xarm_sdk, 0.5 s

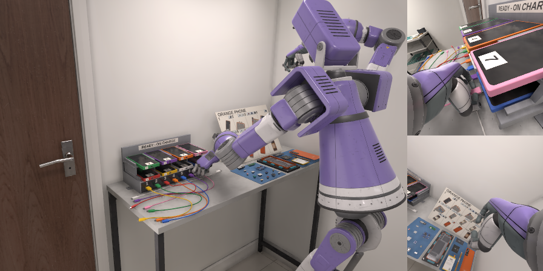R 399 -274 1332, 0 0 -100, 100 0 0, 11, tips 17 28 106, 17 66 108, 6 43 74, -10 40 66. L 548 175 863, 34 0 -94, 4 -100 1, 4, tips 18 -33 106, 19 -59 108, 7 -45 63, -10 -43 57. Base. Camera -479 1000 1428, 74 -61 -27, -63 -77 1
right.set_servo_cartesian([399.1, -273.7, 1331.6, 179.9, 0.0, 90.1])
right.set_gripper_position(102)
right.move_thumb(17.4, 28.2, 106.5)
right.move_index(17.4, 66.2, 107.5)
right.move_middle(6.2, 43.2, 74.1)
right.move_ring(-10.0, 40.3, 65.9)
left.set_servo_cartesian([548.5, 175.4, 863.2, 179.2, -19.8, 2.3])
left.set_gripper_position(39)
left.move_thumb(18.1, -32.9, 106.2)
left.move_index(19.3, -59.4, 107.7)
left.move_middle(6.5, -45.2, 63.4)
left.move_ring(-9.9, -42.5, 56.7)
base.move(0.0, 0.0, 0.0)

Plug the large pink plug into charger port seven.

right.set_servo_cartesian([399.8, -273.6, 1331.4, 180.0, 0.0, 90.1])
right.set_gripper_position(103)
right.move_thumb(17.0, 28.2, 105.9)
right.move_index(17.2, 66.3, 107.6)
right.move_middle(6.1, 43.2, 74.3)
right.move_ring(-10.0, 40.3, 66.4)
left.set_servo_cartesian([557.9, 175.3, 864.3, 179.2, -20.0, 5.3])
left.set_gripper_position(3)
left.move_thumb(20.7, -53.9, 94.2)
left.move_index(23.1, -39.4, 93.7)
left.move_middle(6.5, -45.2, 62.4)
left.move_ring(-10.0, -43.3, 55.6)
